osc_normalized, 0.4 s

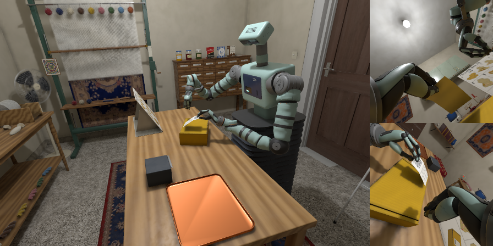R 464 -199 163, 0 0 -100, 70 72 0, 0, tips 12 33 104, 18 41 105, 3 40 105. L 451 -21 160, 90 -37 -22, -21 8 -97, 0, tips 13 -35 104, 18 -43 105, 4 -45 105. Base. Camera 788 999 576, -22 -90 -39, -96 26 -6

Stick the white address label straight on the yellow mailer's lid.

[0.000, -0.004, -0.001, 0.000, 0.000, 0.000, 1.00, 0.000, 0.000, 0.000, 0.000, 0.000, 0.000, 0.000, 0.000, 0.000, -0.116, -0.242, -0.024, -0.016, -0.015, -0.029, 1.00, 0.000, 0.000, 0.000, 0.000, 0.000, 0.000, 0.000, 0.000, 0.000, 0.000, 0.000, 0.000]
